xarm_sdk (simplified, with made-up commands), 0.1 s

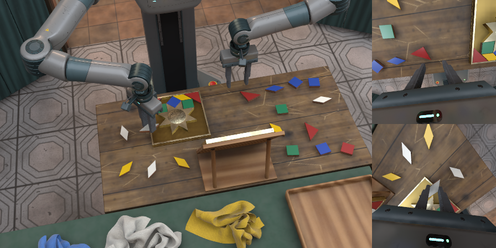R 567 -168 68, 1 0 -100, -82 -58 -1, 28. L 431 189 61, 0 -1 -100, 2 -100 1, 57. Base. Camera 1609 -151 1471, -59 7 -81, 18 98 -5
right.set_servo_cartesian([566.8, -167.9, 68.5, -179.5, -0.5, -54.6])
right.set_gripper_position(185)
left.set_servo_cartesian([431.5, 189.4, 60.7, 179.6, -0.3, 0.9])
left.set_gripper_position(377)
base.move(0.0, 0.0, 0.0)

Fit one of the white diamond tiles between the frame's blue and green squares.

right.set_servo_cartesian([523.2, -146.2, 67.2, -180.0, 0.0, -51.6])
right.set_gripper_position(161)
left.set_servo_cartesian([434.1, 258.7, 59.8, 180.0, 0.0, 10.4])
